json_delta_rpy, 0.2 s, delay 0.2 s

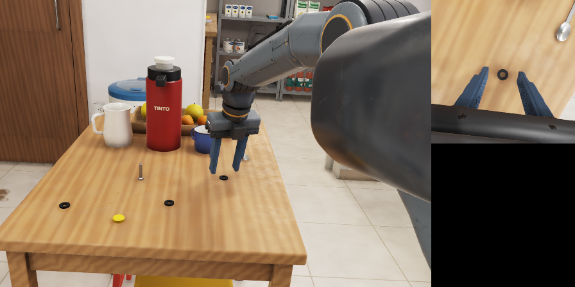R 846 264 786, 24 8 -97, 35 -94 1, 56. Camera -132 313 1250, 93 -2 -38, 0 -100 6

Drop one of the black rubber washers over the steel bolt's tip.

{"arm": {"position": {"x": 0.3, "y": 0.1, "z": -4.6}, "grip": 0.29}}
